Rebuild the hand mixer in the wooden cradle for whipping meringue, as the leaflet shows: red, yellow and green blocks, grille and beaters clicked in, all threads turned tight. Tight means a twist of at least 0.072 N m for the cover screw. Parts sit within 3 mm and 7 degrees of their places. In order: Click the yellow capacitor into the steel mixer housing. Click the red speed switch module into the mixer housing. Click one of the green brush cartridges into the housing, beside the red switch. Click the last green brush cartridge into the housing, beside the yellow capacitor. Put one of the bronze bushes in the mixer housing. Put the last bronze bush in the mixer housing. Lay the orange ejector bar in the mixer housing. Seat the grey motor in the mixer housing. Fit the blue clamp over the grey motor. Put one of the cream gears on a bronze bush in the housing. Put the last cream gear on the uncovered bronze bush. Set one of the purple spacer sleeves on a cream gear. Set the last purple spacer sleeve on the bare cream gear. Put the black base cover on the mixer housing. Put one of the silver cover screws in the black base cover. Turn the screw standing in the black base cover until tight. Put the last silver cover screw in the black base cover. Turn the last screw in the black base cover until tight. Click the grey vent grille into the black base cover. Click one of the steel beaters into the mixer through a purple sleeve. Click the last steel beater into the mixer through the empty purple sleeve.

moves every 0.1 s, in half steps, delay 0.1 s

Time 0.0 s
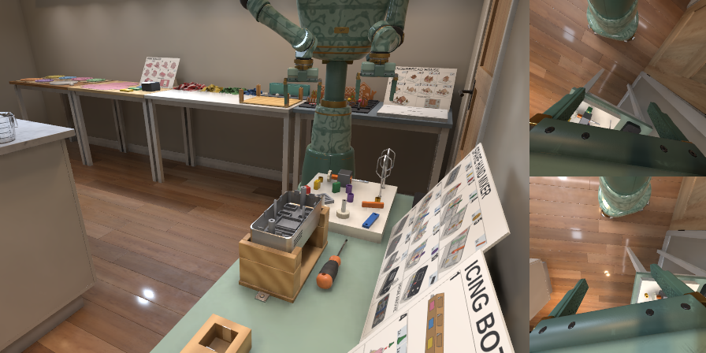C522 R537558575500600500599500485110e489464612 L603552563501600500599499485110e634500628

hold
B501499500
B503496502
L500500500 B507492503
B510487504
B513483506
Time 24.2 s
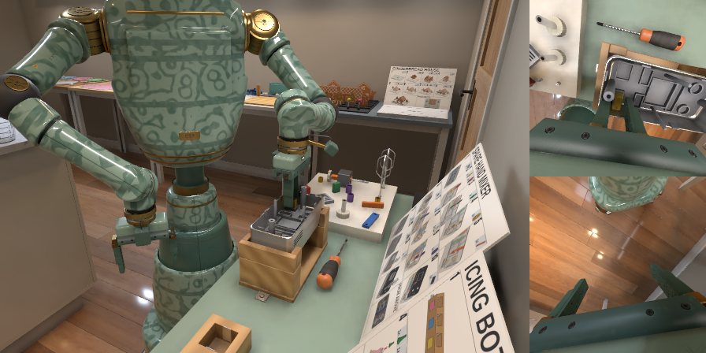C522 R431629421500600500596500528110e375527424 L518590430501600500455500411020e544550496

hold
hold
L498500501
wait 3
L501484502
L501466502
L500458500e513482490
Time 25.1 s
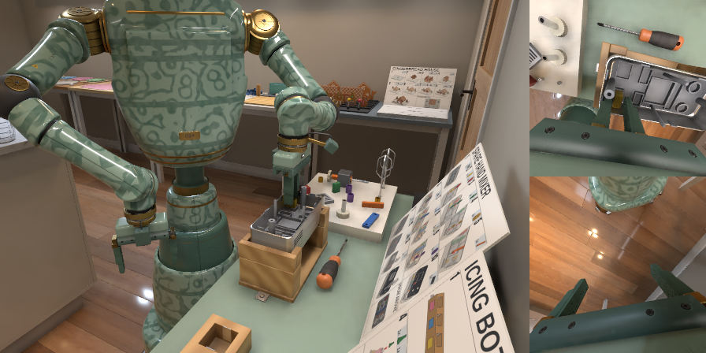C522 R431629421500600500596500528110e375527424 L518586430501600500455500411020e546548495

L500458503500498500500
L501452512500496500500
L508448527500492500500
L515472549501482502500
L521502570501470502500
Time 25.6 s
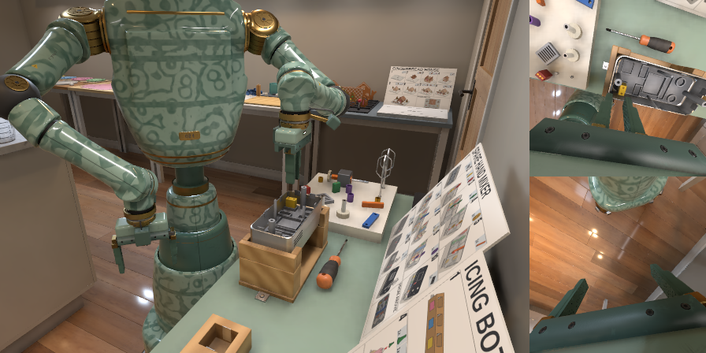C522 R431629420500600500596500528110e375527424 L520575436501600499461500408020e554540497

L522520579501464502500
L521524580501462502500e530504578
L520528578503462500500e522504579
L521530577503462500500
L521530577501464502500
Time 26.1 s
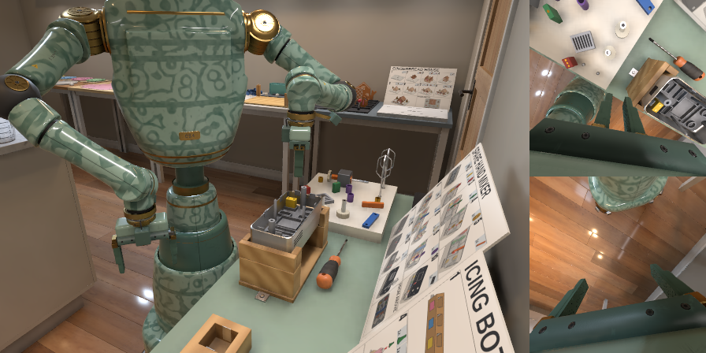C522 R431629420500600500596500528110e375527424 L525582456501600500495500400020e562540517

L521530577500464500500
L520530575500464500500
L522532574501464502500
L521532570501464502500e512468574
L519534564502468499500
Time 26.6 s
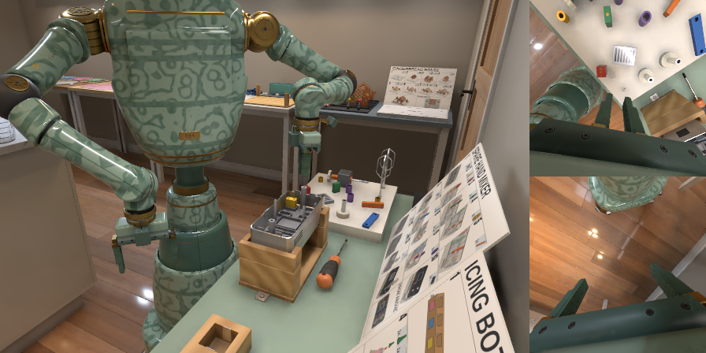C522 R431629421500600500596500528110e375527424 L531590476500600500528500404020e566533539

L513538550502478499500
L509540538500486500500
L506534521
L502526509
L500514503
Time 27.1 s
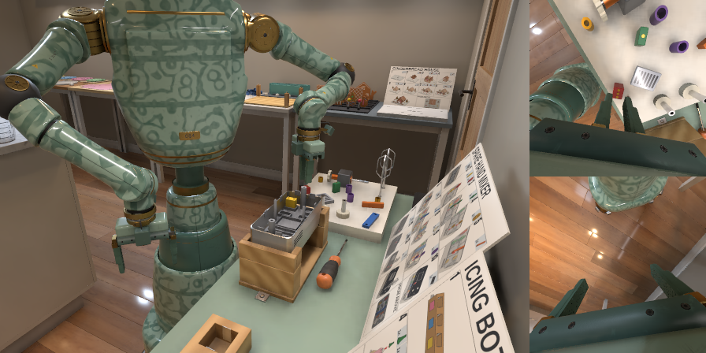C522 R431629421500600500596500528110e375527424 L533600485500600500539500408020e566530547

hold
hold
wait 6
L503516500500496500512
L503530500500492500500
L503532500500492500500
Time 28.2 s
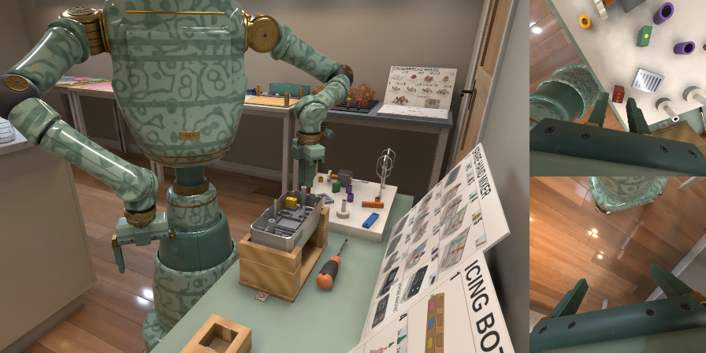C522 R431629421500600500596500528110e375527424 L534603485500600500542500409032e565533548

L500524500
L498514501500498500500
hold
hold
hold
L500500500500500500477
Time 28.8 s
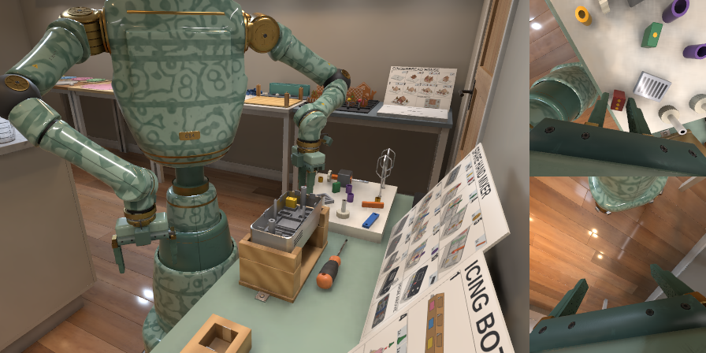C522 R431629421500600500596500528110e375527424 L534607485500600500544500410032e564535548

hold
hold
hold
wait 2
L499480498
L500460493500502500500
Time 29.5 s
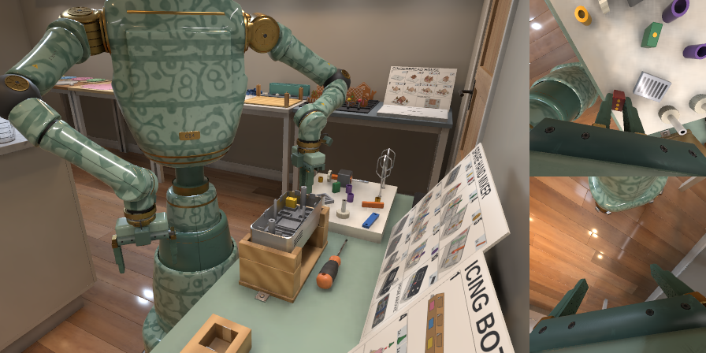C522 R431629421500600500596500528110e375527424 L534606485500600500544500410019e564534548

L499444473500512500500
L496438452500522500500
L493442435500530500500
L492450428500534500500
L493454425500536500500e488530426
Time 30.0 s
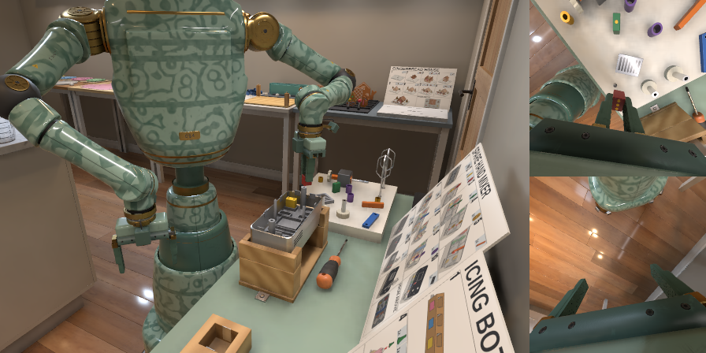C522 R431629421500600500596500528110e375527424 L533591471500600500524500403019e566535536

L494456424500538500500e487524424
L494456424500538500500e488514421
L493456425500538500500
L493458425498536501500
L493458425498536501500
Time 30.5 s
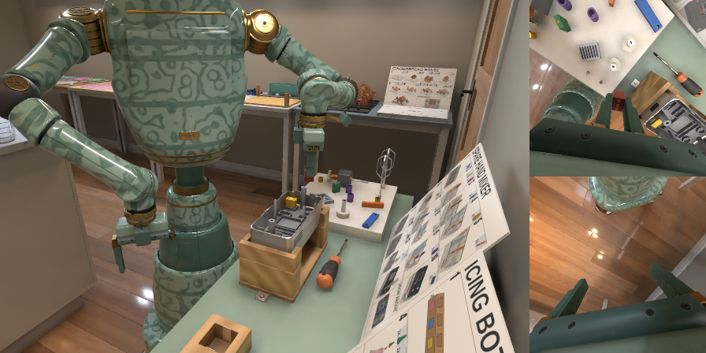C522 R431629421500600500596500528110e375527424 L531579451500600501489501401019e562538514

L493456425497536500500
L492456423499536498500
L492460418499534498500e469492420
L494474419498532501500e467492427
L494516439498520501500e469506456
